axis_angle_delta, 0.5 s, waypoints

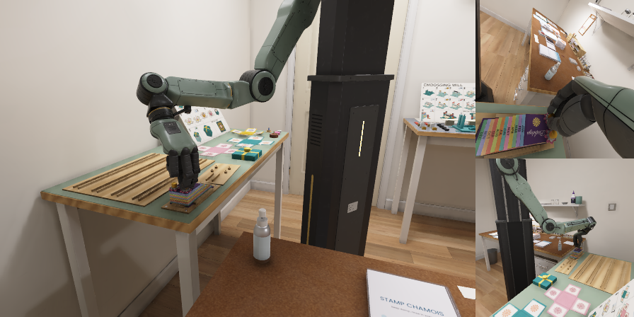R -56 522 74, 0 0 -100, -99 -13 0, 5, tips 19 44 148, 31 69 150, 8 68 149, -13 48 75. Base. Camera -705 721 342, 84 -46 -30, -49 -87 -1

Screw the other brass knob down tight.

position: 0.0 -0.2 0.0; rotation: 0.00 0.01 -1.00 40.4; gripper: 0.0; thumb: 0.1 0.8 -0.3; index: -0.1 -0.5 -0.2; middle: -0.1 -0.5 -0.2; ring: 0.0 0.1 -0.6
base: 0.0 0.0 0.0
